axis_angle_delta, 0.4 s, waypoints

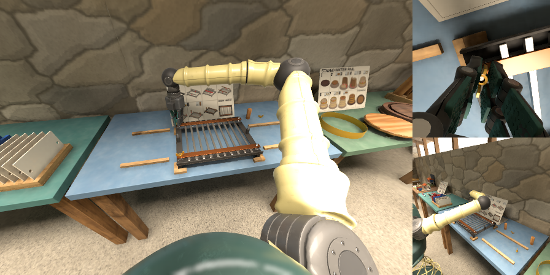R 755 -243 90, 0 0 -100, -79 -61 0, 11. Base. Head -31 41. Camera 122 -44 522, 65 -39 -65, -52 -86 0

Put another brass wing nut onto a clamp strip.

position: 0.1 0.0 -0.1; rotation: -0.01 -0.02 -1.00 21.5; gripper: 0.0
base: 0.0 0.0 0.0
